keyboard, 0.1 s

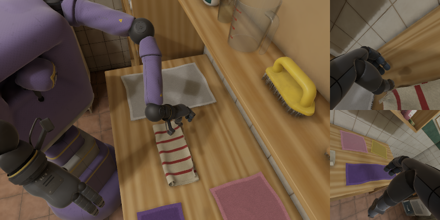R -188 486 140, 0 100 0, 86 0 -51, 83, tips 17 -11 104, 26 92 107, 7 92 107. L 83 768 526, 18 97 13, -80 23 -55, 23, tips 17 -21 105, 26 -60 107, 7 -60 107. Camera 821, 0 80 61, 100 0 0

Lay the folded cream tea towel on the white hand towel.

L> d1 r2 x1
